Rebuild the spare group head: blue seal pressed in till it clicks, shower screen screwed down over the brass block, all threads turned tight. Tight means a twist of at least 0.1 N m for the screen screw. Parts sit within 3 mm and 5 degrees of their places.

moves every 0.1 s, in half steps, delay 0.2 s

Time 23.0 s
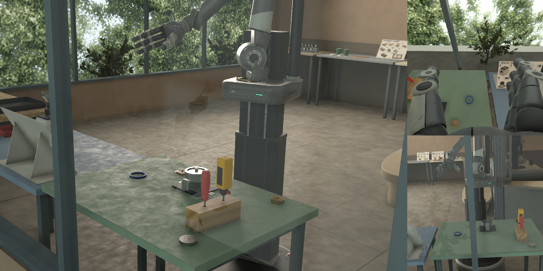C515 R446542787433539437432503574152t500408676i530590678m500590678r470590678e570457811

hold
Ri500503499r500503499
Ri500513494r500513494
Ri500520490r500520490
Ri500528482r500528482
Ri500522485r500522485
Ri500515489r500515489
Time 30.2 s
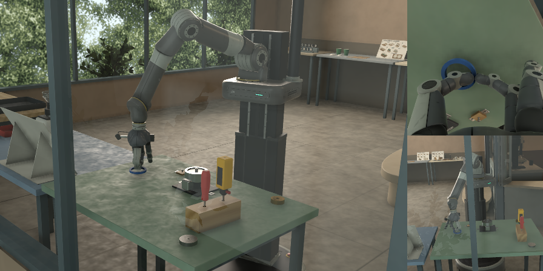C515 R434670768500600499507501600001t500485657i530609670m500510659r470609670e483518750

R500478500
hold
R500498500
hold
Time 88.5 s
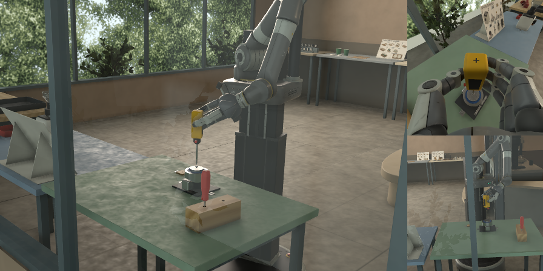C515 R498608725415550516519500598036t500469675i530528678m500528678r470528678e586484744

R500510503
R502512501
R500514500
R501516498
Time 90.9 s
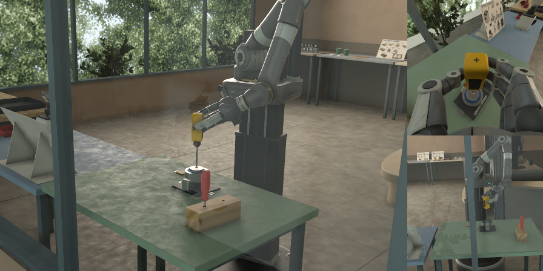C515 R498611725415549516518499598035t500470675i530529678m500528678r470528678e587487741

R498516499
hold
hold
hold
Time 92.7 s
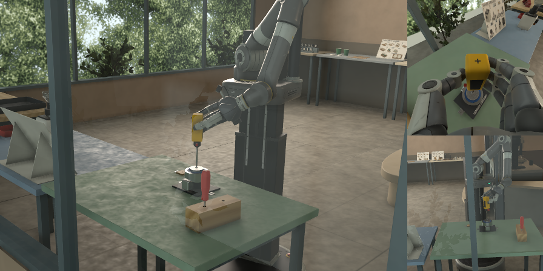C515 R498611724415551515517499599036t500471674i530529678m500530679r470531679e586486743

R531490406500470500500
R531500398500466500500
R532504401499464502500
R532504401499464502500
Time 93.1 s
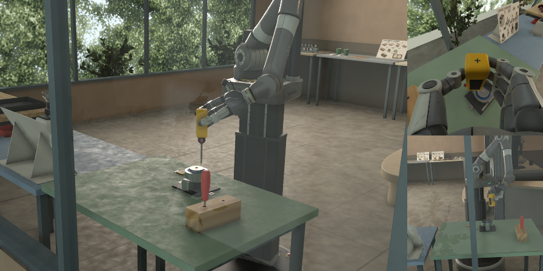C515 R502604712414550504504499600035t500471674i530529678m500530678r470530678e586481748

R534506398500462500500
R534506398498462499500
R532504401498464499500
R529504404500464500500
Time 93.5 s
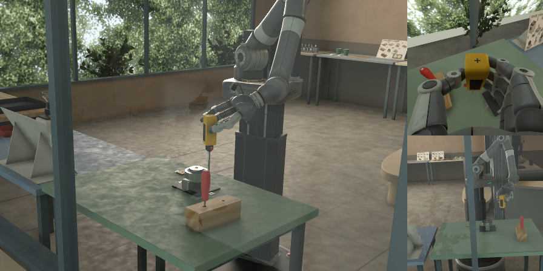C515 R510605686416550478474499597035t500471674i530529678m500530678r470530678e589485746

R526508412500466500500
R523512422498470499500
R521516436498476499500
R516520449498480499500
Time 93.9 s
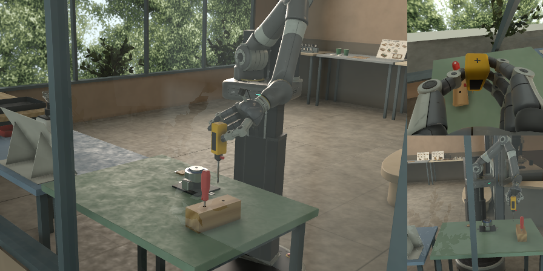C515 R516606664425550457450498587035t500471674i530529678m500530678r470530678e590488742

R510524467498486499500
R505524486m500483495r500483496
R501514498
R502504501500498500500
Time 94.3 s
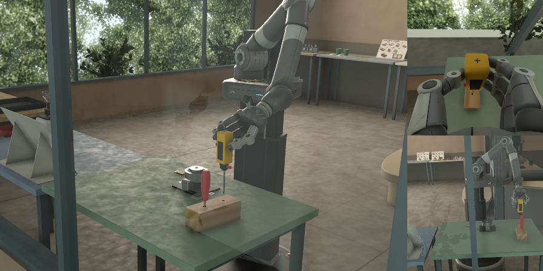C515 R520610653431550447439499579035t500471674i530529678m500530678r470530678e590493738

hold
hold
R498508499
R498518499503500500500
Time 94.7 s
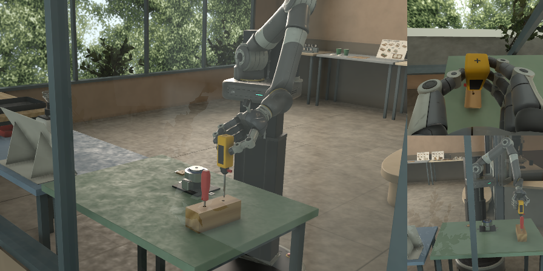C515 R520613652432550446437499578035t500471674i530529678m500530678r470530678e590495737

R500520500
R499518502
R500526503
R499536502
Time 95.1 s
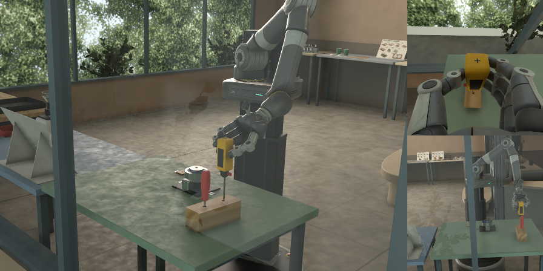C515 R520616652433551447437499578035t500471674i530529678m500530678r470530678e590497735

R500544500
R500546500
R500542503
R500534503
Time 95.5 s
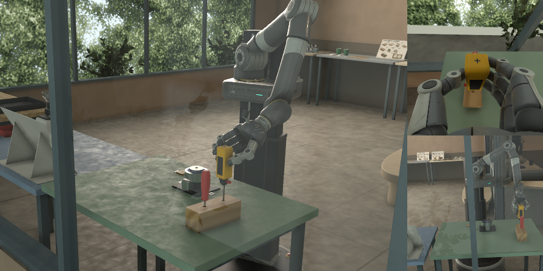C515 R520624652432551447437499578035t500471674i530529678m500530678r470530679e592503731

R502518501
hold
hold
hold
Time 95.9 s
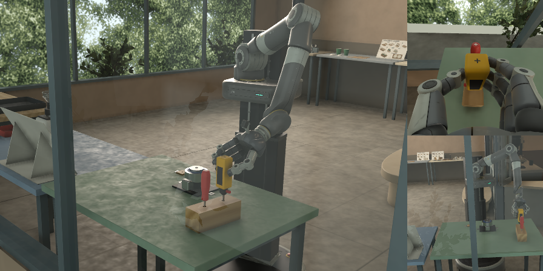C515 R520632652432551447437499578035t500471674i530529678m500530678r470530679e593509728

hold
Rt500514496i500492498m500492498r500491498
Rt500499500i500499500m500499500r500499500
Rt500499500i500502500m500502500r500502500
Rt500498500i500503500m500503500r500503500
Rt500498500i500504500m500504500r500504500
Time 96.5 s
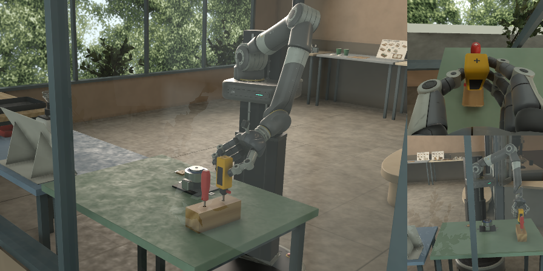C515 R520632652433551446437499578038t500469675i530530679m500530679r470530679e593509728

Rt500492500i500509500m500508500r500508500
Rt500490500r500507499
R500502500t500492500
Rt500496500i500502499m500502499
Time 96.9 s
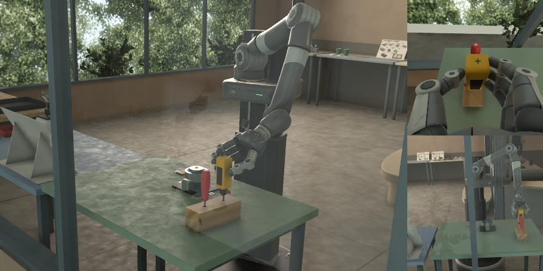C515 R520631652433551446437499578048t500465675i530536679m500536679r470536679e593509728

Rt500498501
R504494505
R512482511
R523466520
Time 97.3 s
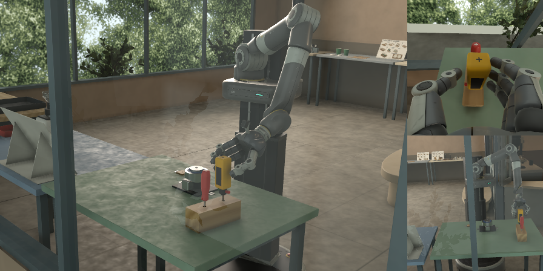C515 R520632652433551446437499578057t500459675i530539678m500539678r470540678e593509728

R532452527
R539444532
R539442534
R540442533
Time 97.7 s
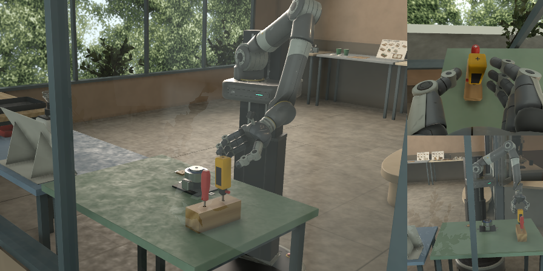C515 R526623657433551446437499578058t500458676i530539678m500539678r470540678e595502733

R539442532
R532452527
R524464521
R514480511
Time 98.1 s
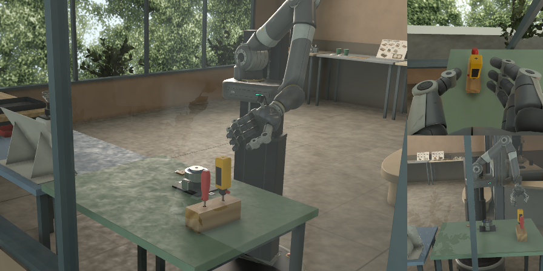C515 R534612663433551446437499578058t500458676i530540678m500539678r470540678e596489745

R505492504
hold
hold
hold
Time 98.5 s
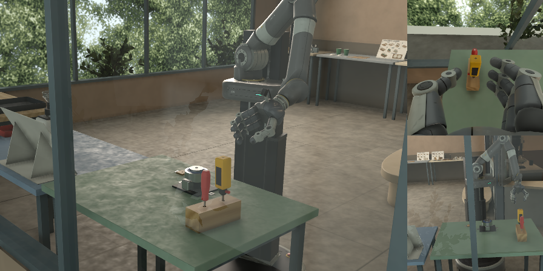C515 R538607666433551446437499578058t500458676i530540678m500539678r470540678e596485750

hold
hold
hold
hold
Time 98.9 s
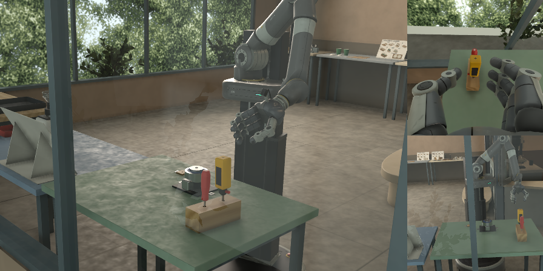C515 R537607666433551446437499578058t500458676i530540678m500539678r470540678e596485750

hold
hold
hold
hold
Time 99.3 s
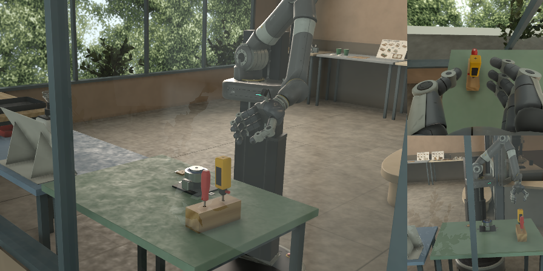C515 R537607666433551446437499578058t500458676i530540678m500539678r470540678e596485750

done
